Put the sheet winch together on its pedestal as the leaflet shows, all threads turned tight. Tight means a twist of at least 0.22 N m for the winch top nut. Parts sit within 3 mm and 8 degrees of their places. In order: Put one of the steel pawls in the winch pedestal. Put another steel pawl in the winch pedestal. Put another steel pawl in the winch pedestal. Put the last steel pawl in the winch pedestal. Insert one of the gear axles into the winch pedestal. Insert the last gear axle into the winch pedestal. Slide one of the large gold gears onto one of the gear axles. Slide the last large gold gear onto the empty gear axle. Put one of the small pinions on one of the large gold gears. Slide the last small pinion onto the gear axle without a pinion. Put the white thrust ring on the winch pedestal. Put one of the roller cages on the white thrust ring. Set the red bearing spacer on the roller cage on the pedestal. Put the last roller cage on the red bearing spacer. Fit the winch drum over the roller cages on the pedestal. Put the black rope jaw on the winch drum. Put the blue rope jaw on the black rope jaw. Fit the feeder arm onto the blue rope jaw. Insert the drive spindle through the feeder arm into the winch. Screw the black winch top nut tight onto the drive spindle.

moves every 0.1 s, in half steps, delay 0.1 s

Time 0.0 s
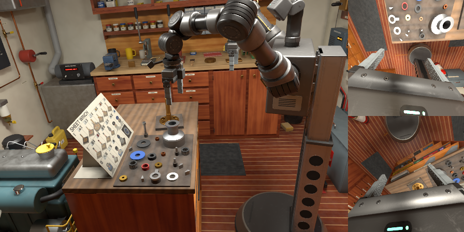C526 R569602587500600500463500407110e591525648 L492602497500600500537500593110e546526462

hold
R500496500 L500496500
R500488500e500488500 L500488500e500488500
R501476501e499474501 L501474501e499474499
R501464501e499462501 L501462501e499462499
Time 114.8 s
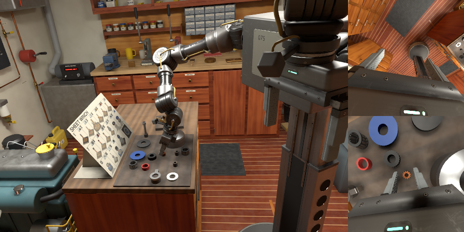C526 R468687526463593509523500597040e482581567 L545559342500600500461500592110e607484355

R500514500
hold
hold
hold
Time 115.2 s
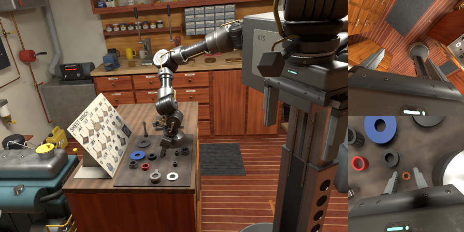C526 R469689526463593509523500597040e483582567 L545559342500600500461500592110e607484355

R500500500500500500473
hold
hold
hold
hold
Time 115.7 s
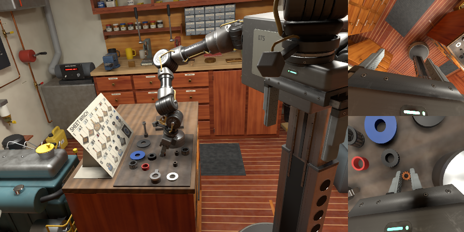C526 R468689526463593509523500597021e483582567 L545559342500600500461500592110e607484355

hold
R501490501
R501472501
R501444501500498500500
R504416507500496500500e491444520
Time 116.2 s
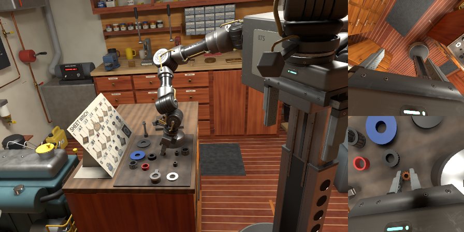C526 R469685526463593509523500597021e482579569 L545559342500600500461500592110e607484355

R507400516500490500500e495430535
R511394526500484500500e505426553
R517398542501478499500
R522404556501470499500
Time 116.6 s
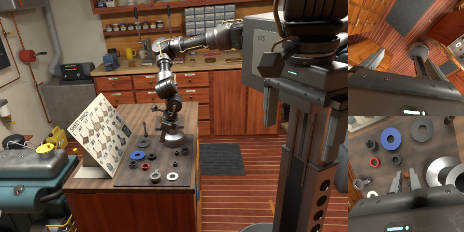C526 R470664530462592505514500599021e483564580 L545560342500600500461500592110e607484355

R528416570501466499500
R531432583500464500500
R535450590500462500500
R537464597500460500500
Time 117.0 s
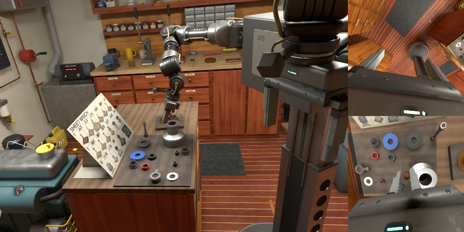C526 R476648546463593496489499599021e503556609 L545560342500600500461500592110e607484355

R535478596500460500500
R534490597500458500500
R532500599500458500500
R531508597500460500500e640506544
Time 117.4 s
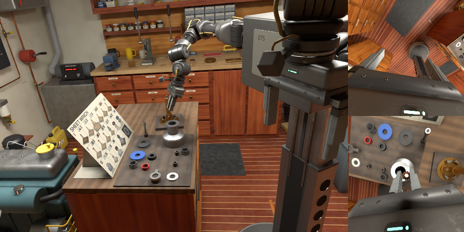C526 R484644569466593484457500590021e537555629 L545559342500600500461500592110e607484355

R528514597500460500500e617508528
R525522597500460500500e589504515
R524528601500458500500e566498509
R518532595500460500500e537498504
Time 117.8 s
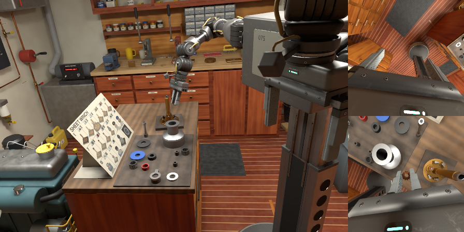C526 R489647587471593476436500577021e558556634 L545559342500600500461500592110e607484355

R516536592501460501500
R510542589503460500500
R502546586501460499500
R489548582500460500500
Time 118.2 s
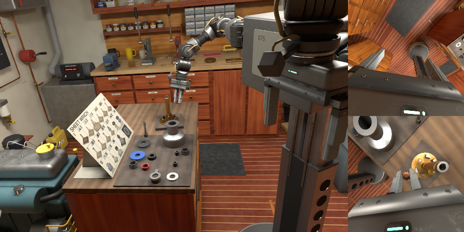C526 R491655607479593469416500555021e555555633 L545559342500600500461500592110e607484355

R478550573501460501500
R461552561503462500500
R449546539503470500500
R439534517503480500500
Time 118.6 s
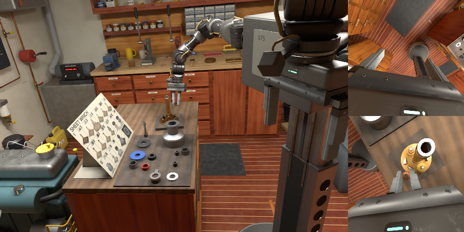C526 R485666621489593464404500529021e535557628 L545559342500600500461500592110e607484355

R445526503
R463518496500498500500
R483510497
hold
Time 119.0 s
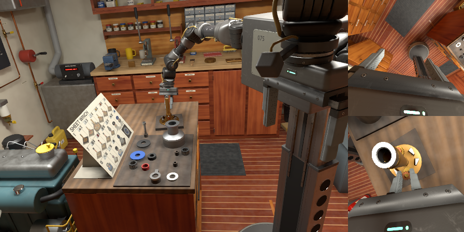C526 R475671622492593464403500523021e523560623 L545560342500600500461500592110e607484355

hold
hold
hold
hold
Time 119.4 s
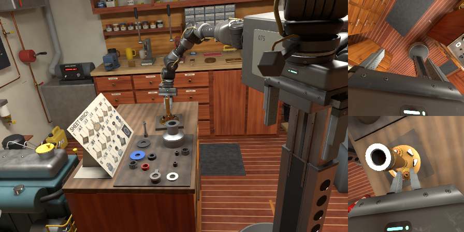C526 R475671622491593464403500523021e523560623 L545559342500600500461500592110e607484355

R500500497
R500504497
R501508499
R500510500
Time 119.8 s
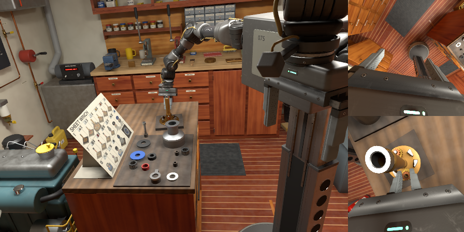C526 R475672621491593464403500523021e522560622 L545559342500600500461500592110e607484355

R500510500
R500510500
R500510500
R500510500
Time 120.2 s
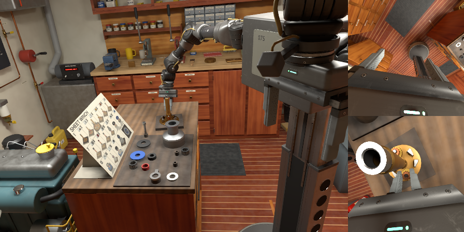C526 R475674621491593464403500523021e521561621 L545559342500600500461500592110e607484355

R501510501
R500510500e500510497
R500510500e501512499
R500510500
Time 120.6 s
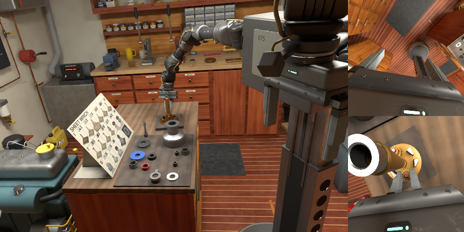C526 R475677621491593464403500523021e520563621 L545559342500600500461500592110e607484355

R499510499
R500510500
hold
R501502499
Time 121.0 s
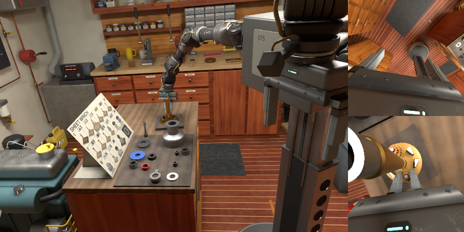C526 R475679621491593464403500523021e520565620 L545559342500600500461500592110e607484355

hold
hold
R500502500
R500502500500500500510
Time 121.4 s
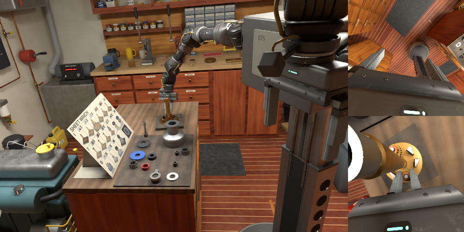C526 R475679621491593464403500523021e520565620 L545559342500600500461500592110e607484355

hold
hold
hold
R499490501
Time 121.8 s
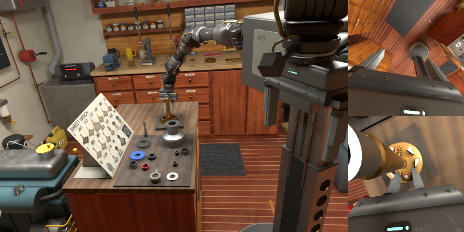C526 R475679621491593464403500523031e520565620 L545559342500600500461500592110e607484355

R500474503
R503448509
R507422516
R511404512499500499539
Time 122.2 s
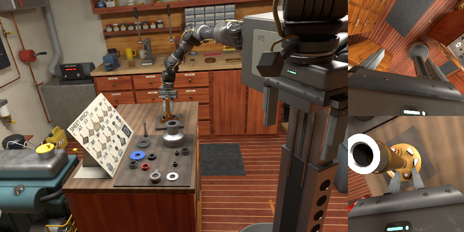C526 R475671623491593464403500523031e525559624 L545559342500600500461500592110e607484355

R511394500497498500500
R510392482496498501500
R510398461494500500500
R508412435494500500500
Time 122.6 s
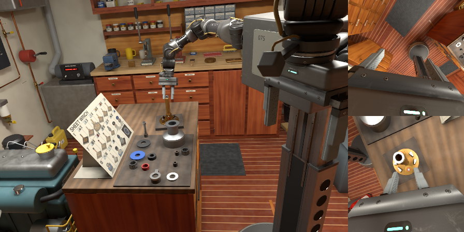C526 R477649621490592462403499523056e538553629 L545559342500600500461500592110e607484355

R507430414494500500500
R506448398493500501500
R505466391493500501500e520504506
R503480387493498501500e506508500
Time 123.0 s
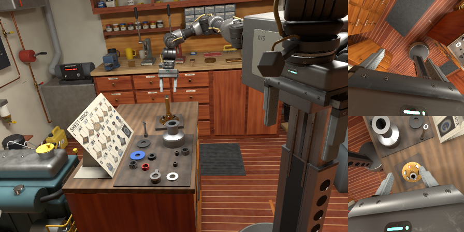C526 R479636603489590459403499523070e546551632 L545559342500600500461500592110e607484355

R502492385493498501500e492508500
R502500383493500501500e483506494
R501508384493500501500e472508491
R502512385493500501500
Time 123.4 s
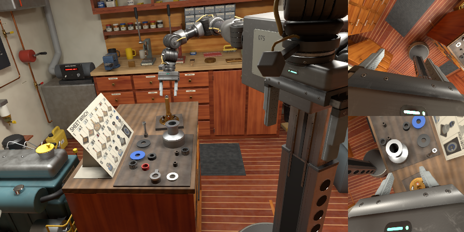C526 R480635579489589455403499523070e542553631 L545559342500600500461500592110e607484355

R501516387494500500500
R502522388494500500500
R501526387494500503500
R500528392494500503500
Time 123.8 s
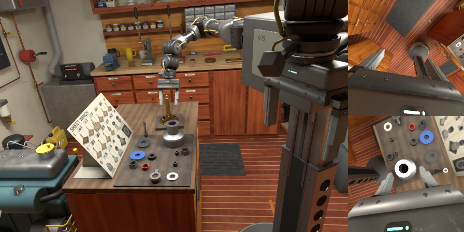C526 R481639555489587452403500523070e530555626 L545559342500600500461500592110e607484355

R501532390493500501500
R499536391
R500538392496500501500
R500540395496500501500e417526438
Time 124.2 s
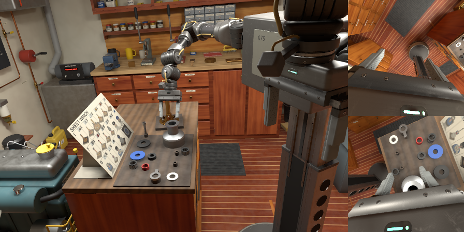C526 R481646532488585449403500522070e512559616 L545559342500600500461500592110e607484355

R500544398496500501500e420532430
R497546398494500503500e425538423
R500550398
R499552402496500501500
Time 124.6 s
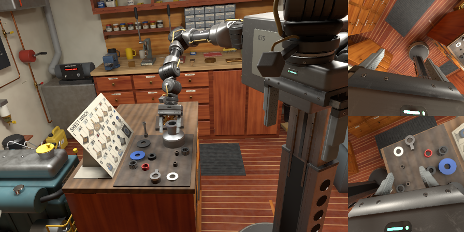C526 R481655510487583446403500522070e496567600 L545560342500600500461500592110e607484355

R499558402494500503500
R500562409494500503500
R500566415496500501500
R499566429496500501500
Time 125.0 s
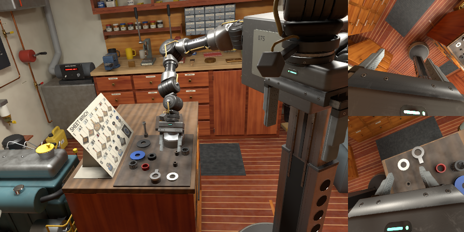C526 R481668490487581443403500522070e488580582 L545559342500600500461500592110e607484355

R497562448
R498552469
R500538486
R502522496
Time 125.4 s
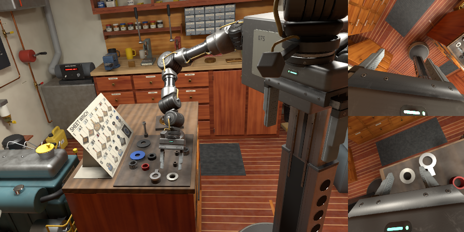C526 R481680480487580442403500522070e487589573 L545560342500600500461500592110e607484355

R501510501
hold
hold
hold
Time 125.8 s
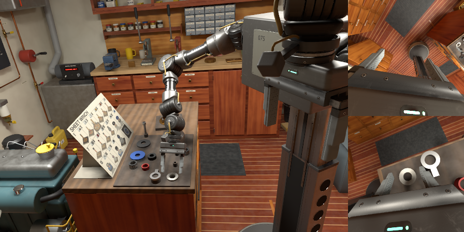C526 R481682479487580442403500522070e488590572 L545559342500600500461500592110e607484355

hold
R500510503e499500496
R501520504
R500526503
R501526501
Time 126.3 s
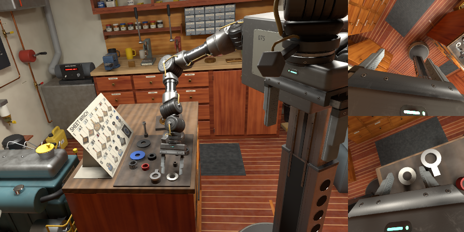C526 R481686480486580442403500522070e488591571 L545559342500600500461500592110e607484355

R501518501
R500510500
R500504500
hold
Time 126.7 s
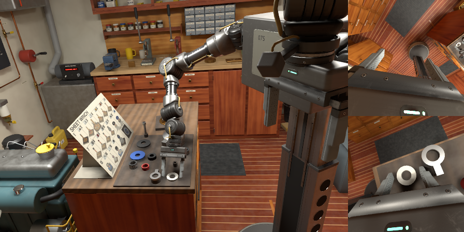C526 R482688480487580442403500522070e489593571 L545559342500600500461500592110e607484355

hold
R500500500500500500470
hold
hold
hold
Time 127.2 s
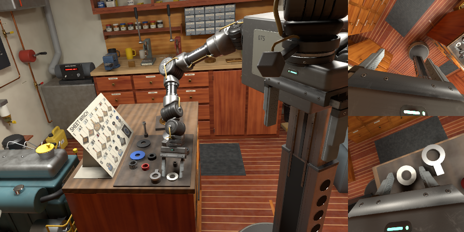C526 R482688480487580442403500522054e489593571 L545559342500600500461500592110e607484355

hold
hold
R500496500
R499484501
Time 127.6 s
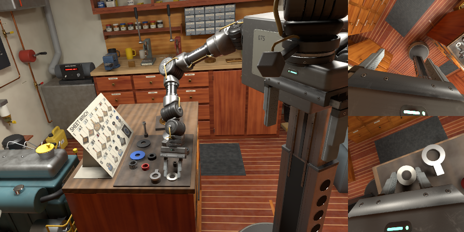C526 R482688480487580442403500522050e489593571 L545559342500600500461500592110e607484355

R498466507500502500500
R499444525500512500500
R497430547500524500500
R494426569499532501500
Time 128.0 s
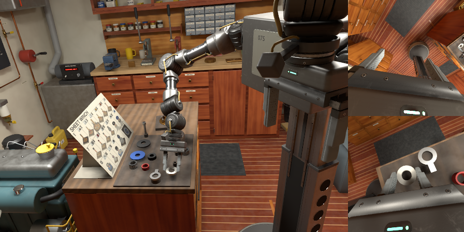C526 R481678485481580443405500531050e489587578 L545560342500600500461500592110e607484355

R495434585500534500500
R494442593500534500500e537454583
R493448597500534500500e543454581
R493452600500534500500e551456581
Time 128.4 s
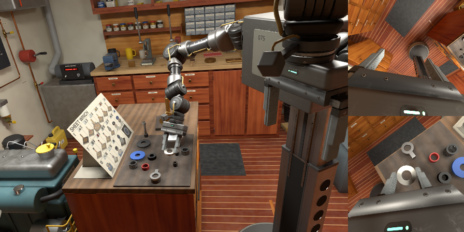C526 R479665504467580449416499554050e497577596 L545559342500600500461500592110e607484355

R495458603500534500500e557456578
R497460605500534500500e563454575
R495464606500534500500e567456569
R494464607500534500500e570452566
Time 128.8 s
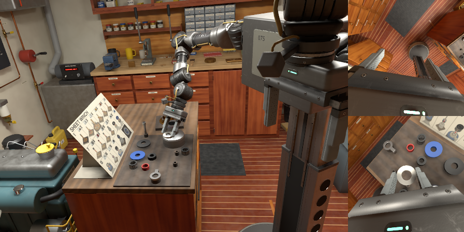C526 R478656526456580459432500573050e510568612 L545559342500600500461500592110e607484355

R495468606500534500500
R495470606500532500500
R494470607500532500500
R495472609500534500500
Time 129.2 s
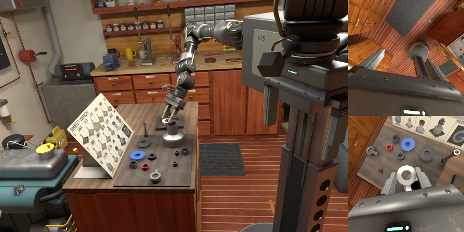C526 R477649549448580471451500587050e525558624 L545559342500600500461500592110e607484355

R497474610500534500500
R497476610501534501500
R497476610501534501500
R497478610500534500500e563472517
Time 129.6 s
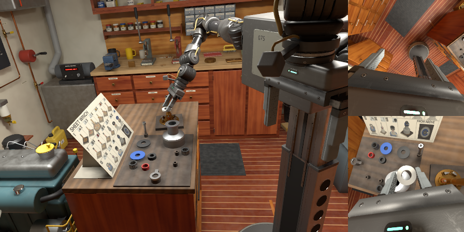C526 R476644573442580485474500597050e541550630 L545559342500600500461500592110e607484355

R495480612500534500500e563478515
R498484612500536500500
R498486612500536500500
R498490603500536500500
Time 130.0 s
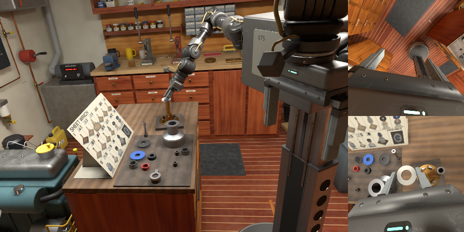C526 R475640596440580500500501600050e553544633 L545559342500600500461500592110e607484355

R499494592501534499500
R499498569501528499500
R501504551501520501500
R500510533501512501500
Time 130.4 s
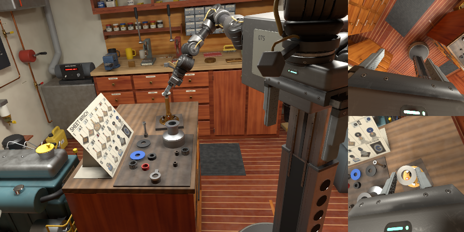C526 R474640612441580512520500598050e555542633 L545559342500600500461500592110e607484355

R501514518
R498510507
hold
hold
